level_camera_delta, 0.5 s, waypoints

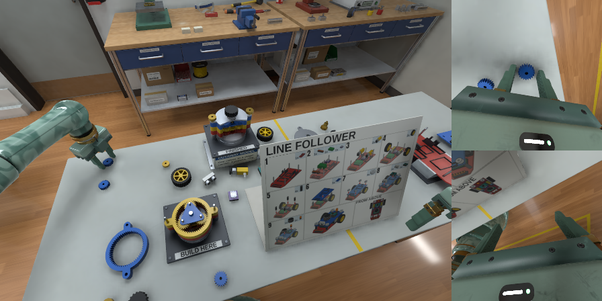R 496 452 153, 0 99 -11, 100 0 1, 110. L -430 550 415, 0 100 1, 33 -1 94, 43. Base. Head 0 50. Camera 567, 0 77 64, 100 0 0

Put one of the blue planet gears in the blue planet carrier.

R500500501501500500500 L500500500500501500457 B500500500 E499501
